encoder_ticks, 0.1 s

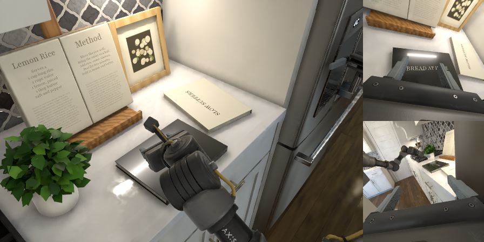R joints 1 52 9 133 -47 21 -111, 407 -217 174, 32 94 -7, 94 -32 -5, 110. L joints 37 43 -4 92 -67 -25 -103, 677 392 107, 78 -35 -52, -29 -94 20, 70. Torso joints 752. Camera 257 795 637, 51 -60 -61, -75 -66 2
2064,2639,2149,3560,1509,2290,781,110,2473,2536,2002,3096,1281,1765,879,70,752

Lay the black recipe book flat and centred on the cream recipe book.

2063,2639,2150,3560,1509,2291,781,110,2625,2473,1877,2930,1250,1658,875,70,752
